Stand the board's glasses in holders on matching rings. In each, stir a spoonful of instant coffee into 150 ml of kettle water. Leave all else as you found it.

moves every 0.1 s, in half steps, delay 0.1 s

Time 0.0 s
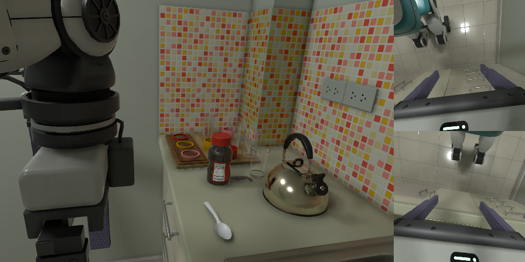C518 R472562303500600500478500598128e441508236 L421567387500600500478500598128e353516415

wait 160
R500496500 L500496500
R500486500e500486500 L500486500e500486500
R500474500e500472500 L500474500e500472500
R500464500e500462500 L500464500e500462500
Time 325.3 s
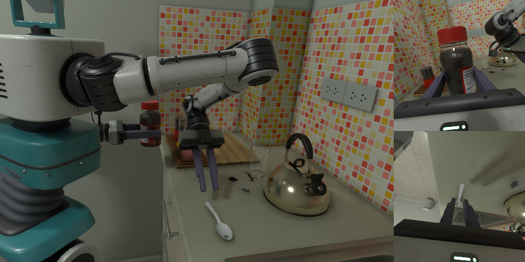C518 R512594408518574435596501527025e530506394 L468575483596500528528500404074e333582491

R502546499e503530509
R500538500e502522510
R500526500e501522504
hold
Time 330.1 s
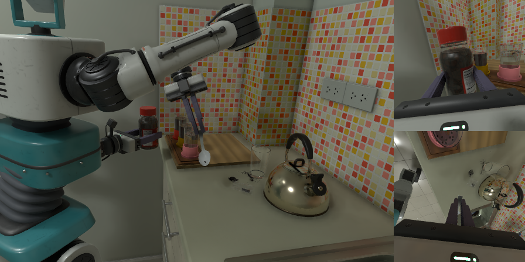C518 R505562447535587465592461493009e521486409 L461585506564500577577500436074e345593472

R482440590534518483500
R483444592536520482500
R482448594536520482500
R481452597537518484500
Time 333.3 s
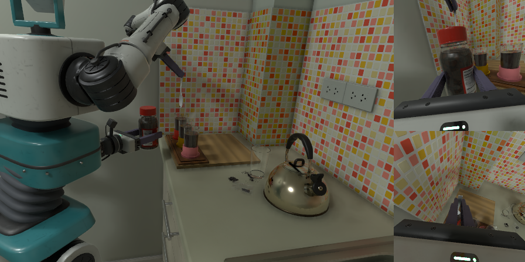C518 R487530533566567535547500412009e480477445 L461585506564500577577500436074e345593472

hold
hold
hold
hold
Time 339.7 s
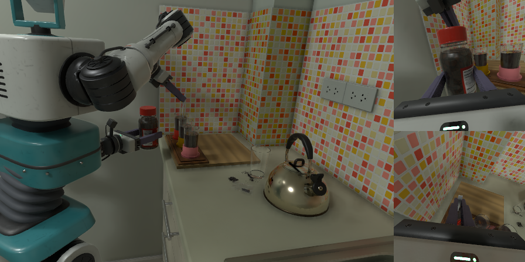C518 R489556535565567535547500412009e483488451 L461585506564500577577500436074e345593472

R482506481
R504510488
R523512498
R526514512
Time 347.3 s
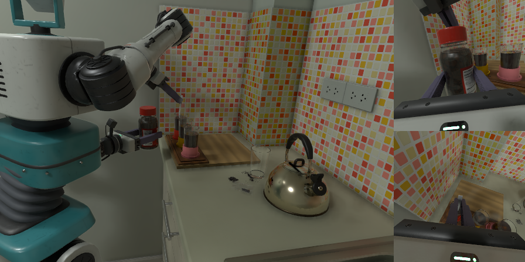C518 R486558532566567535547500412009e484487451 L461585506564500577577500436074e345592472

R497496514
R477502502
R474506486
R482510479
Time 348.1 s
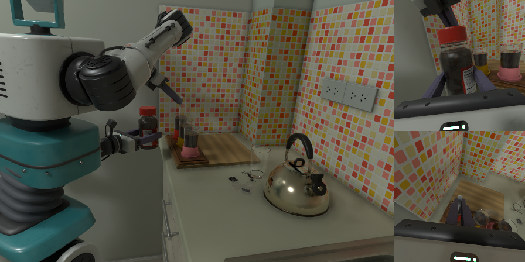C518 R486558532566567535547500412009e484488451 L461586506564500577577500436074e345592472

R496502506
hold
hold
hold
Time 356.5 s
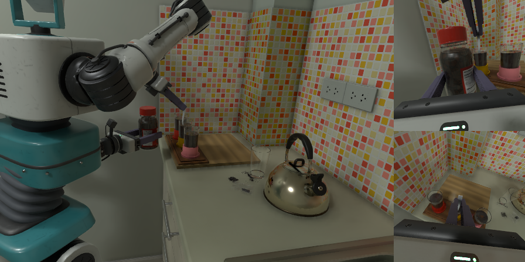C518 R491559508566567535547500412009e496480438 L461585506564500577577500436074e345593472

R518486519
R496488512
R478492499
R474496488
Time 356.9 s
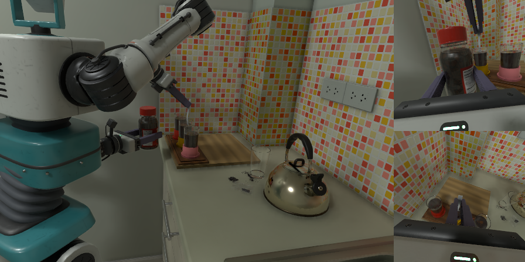C518 R494557511566567535547500412009e497480437 L461586506564500577577500436074e345593472

R480500482
R501506487
R523510498
R528514511
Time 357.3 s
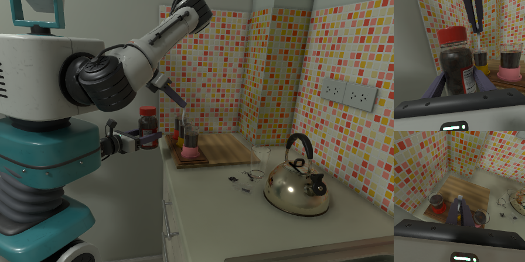C518 R491557508566567535547500412009e496479438 L461586506564500577577500436074e345593472

R520514518
R496510512
R477506502
R472500489
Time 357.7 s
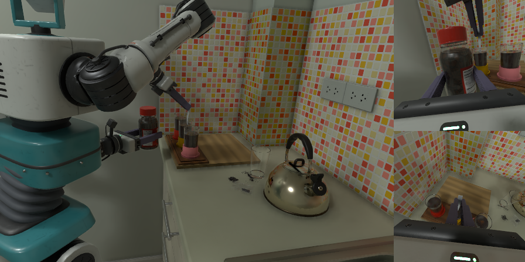C518 R495560510566567535547500412009e497481438 L461586506564500577577500436074e345593472

R480496480
R503490486
R523486498e509488484
R526486512
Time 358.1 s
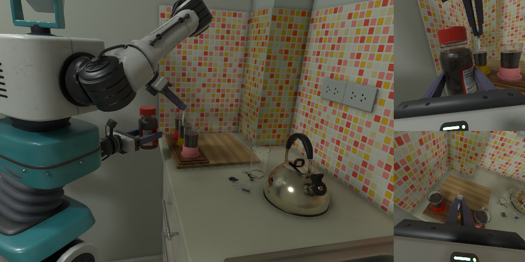C518 R491559508566567535547500412009e496480438 L461586506564500577577500436074e345593472

R518488519
R499492513
R479496501
R472500487
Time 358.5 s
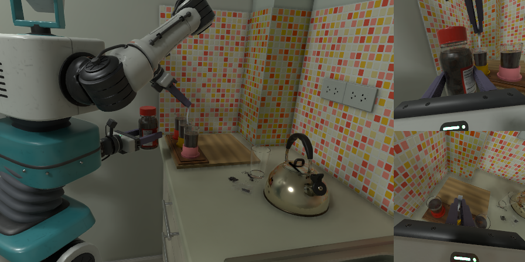C518 R495556511566567535547500412009e497479437 L461586506564500577577500436074e345592472

R480506480
R503512486
R523514498
R526512512
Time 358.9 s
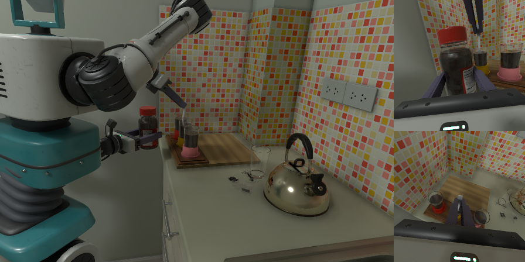C518 R491557508566567535547500412009e496479438 L461586506564500577577500436074e345592472

R518510519
R497506514
R479500501
R474494488
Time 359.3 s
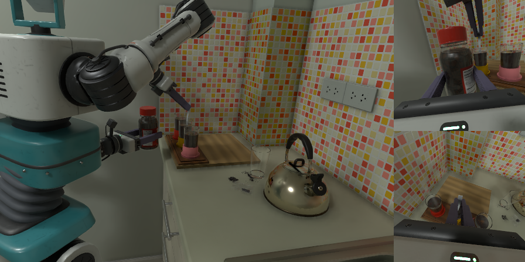C518 R494560511566567535547500412009e497481439 L461586506564500577577500436074e345592472

R480490480
R501488487
R523488498
R528490511
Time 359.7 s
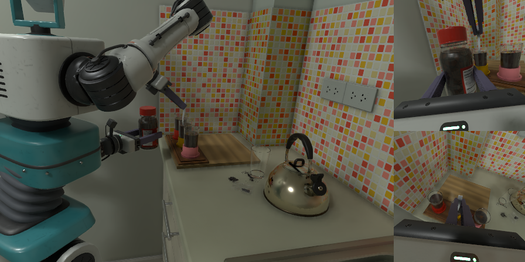C518 R491558508566567535547500412009e496480438 L461586506564500577577500436074e345592472

R520490518
R496496512e489496506
R477502502
R472506489
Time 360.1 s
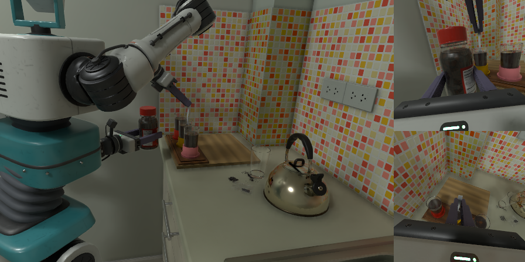C518 R495556510566567535547500412009e497479437 L461586506564500577577500436074e345592472

R480510480
R503512486
R520512497
R515512505
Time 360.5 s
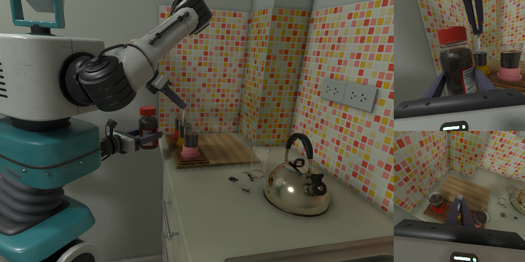C518 R491558508566567535547500412009e496479438 L461586506564500577577500436074e345592472

R502508510
hold
hold
hold
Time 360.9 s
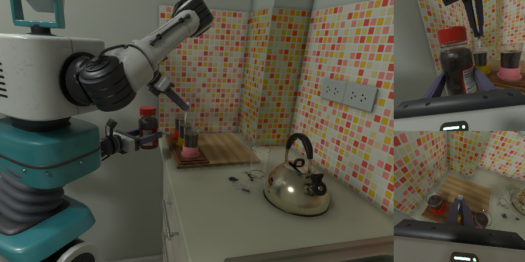C518 R493560509566567535547500412009e497481439 L461586506564500577577500436074e345592472

R501498497
R505494496
R512490504
R514486514
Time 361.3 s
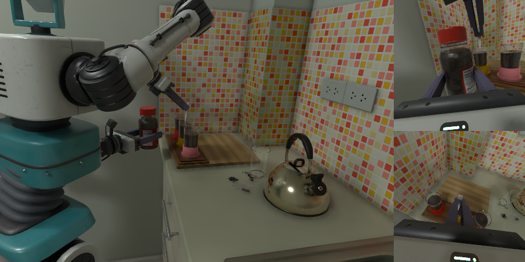C518 R493559509566567535547500412009e497480438 L461586506564500577577500436074e345592472

R498486511
R478488499
R474492486
R482496479
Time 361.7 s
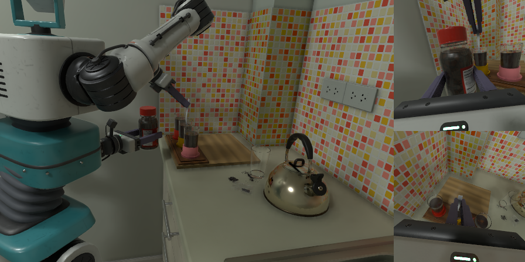C518 R494557511566567535547500412009e496480438 L461586506564500577577500436074e345592472

R503502486
R521506499
R526512514
R520514520
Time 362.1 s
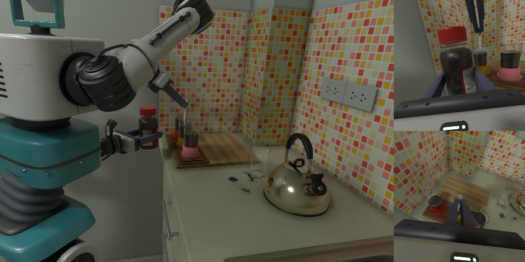C518 R493557508566567535547500412009e497479437 L461586506564500577577500436074e345592472

R496512512e489504511
R477510500
R474504486
R482500481
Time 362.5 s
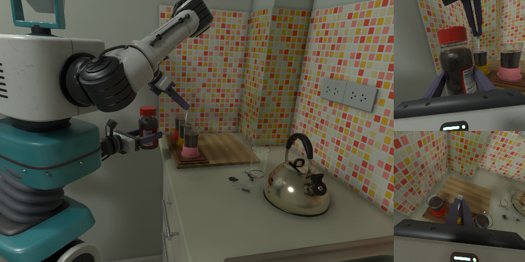C518 R494559511566567535547500412009e496481439 L461586506564500577577500436074e345593472

R502496489
R521492499
R526488512
R520486518
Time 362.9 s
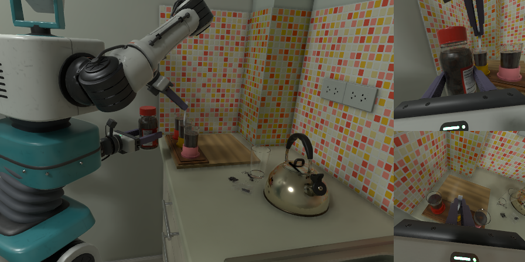C518 R493559508566567535547500412009e497480438 L461585506564500577577500436074e345593472

R498488511
R477490500
R472496489
R480502482
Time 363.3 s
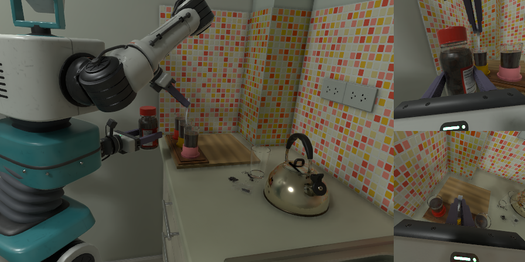C518 R493556510566567535547500412009e496479438 L461586506564500577577500436074e345593472

R503506486
R523510498
R528514511
R520514518
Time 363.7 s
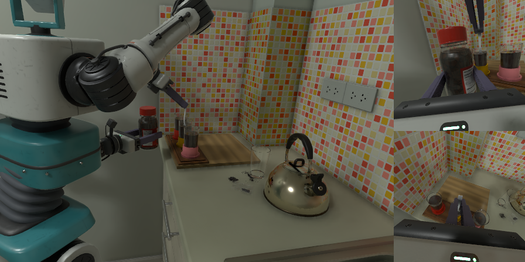C518 R493557508566567535547500412009e497480437 L461586506564500577577500436074e345593472

R496510512
R477506502
R472500489e483490506
R480494480
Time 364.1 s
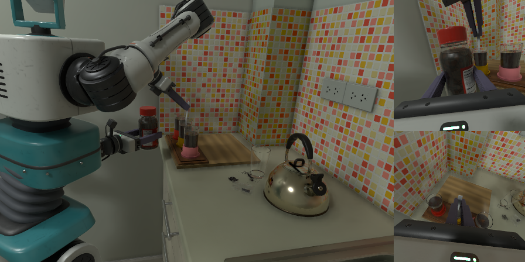C518 R493560510566567535547500412009e496482439 L461586506564500577577500436074e345593472

R503490486
R523488498
R526486512
R518488519
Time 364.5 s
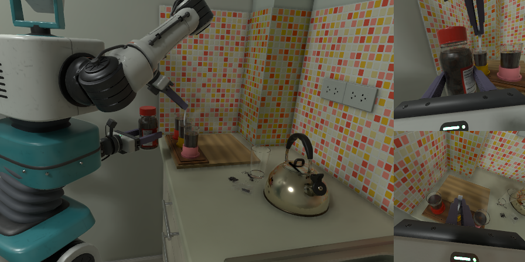C518 R493558508566567535547500412009e497479437 L461586506564500577577500436074e345593472

R497492514
R479496501
R474500486
R480506480
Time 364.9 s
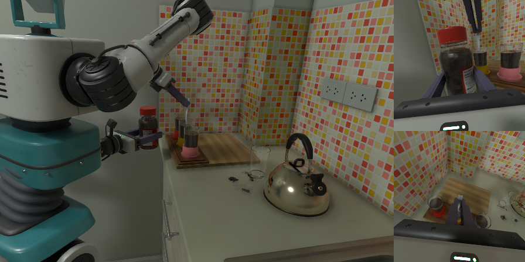C518 R493556510566567535547500412009e496479438 L461586506564500577577500436074e345593472

R501510487
R523514498
R528514511
R518510519
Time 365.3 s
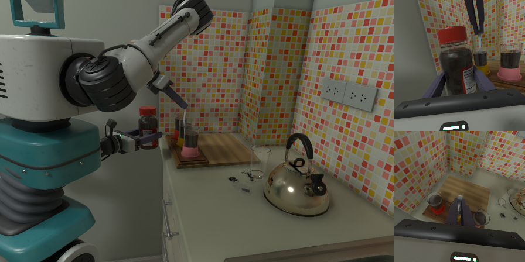C518 R493558508566567535547500412009e497480437 L461586506564500577577500436074e345593472

R497506514
R479500501
R474494488
R480490480
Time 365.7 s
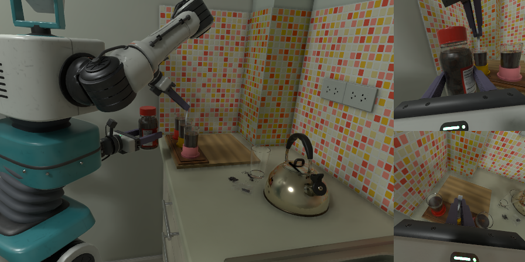C518 R493560510566567535547500412009e496481439 L461586506564500577577500436074e345593472

R501488487
R523488498
R528488511
R520490518e499496498
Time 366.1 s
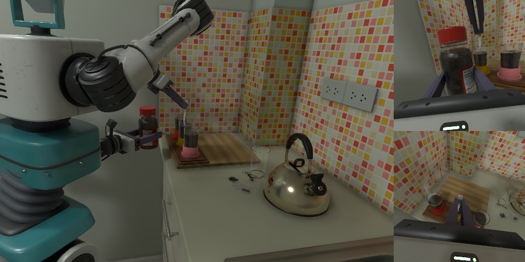C518 R493557508566567535547500412009e497480437 L461586506564500577577500436074e345593472

R496496512
R475502503
R472506489
R482510479
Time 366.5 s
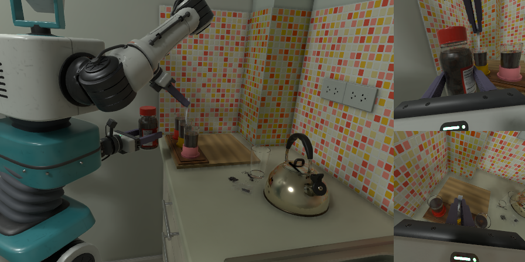C518 R493556510566567535547500412009e496479438 L461586506564500577577500436074e345593472

R503512486
R520514497
R515512505
R502508510
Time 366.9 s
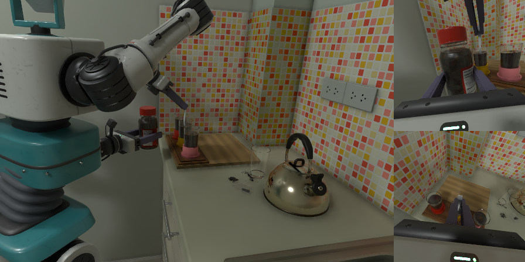C518 R493559508566567535547500412009e497480438 L461586506564500577577500436074e345593472

hold
hold
hold
hold
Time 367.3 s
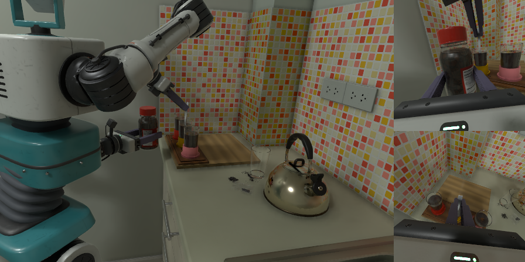C518 R493560509566567535547500412009e496481439 L461586506564500577577500436074e345593472

hold
hold
hold
hold
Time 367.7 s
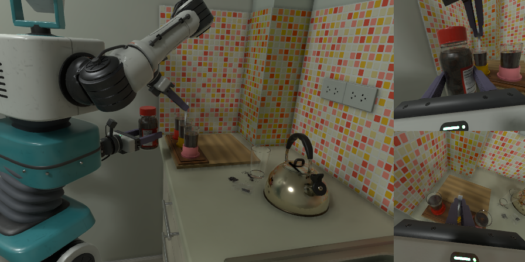C518 R493560509566567535547500412009e497481439 L461586506564500577577500436074e345593472

hold
hold
hold
hold
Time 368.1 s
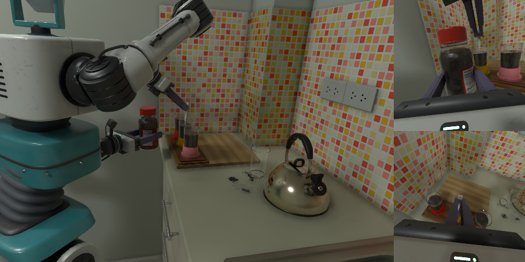C518 R493560509566567535547500412009e497481439 L461586506564500577577500436074e345593472

hold
hold
hold
R500490500
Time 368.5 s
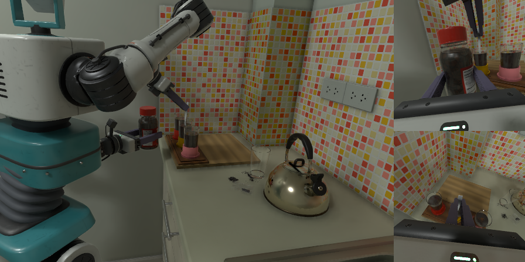C518 R493560509566567535547500412009e497481439 L461586506564500577577500436074e345593472

R500480500
R500464500
R500448500
R500434500
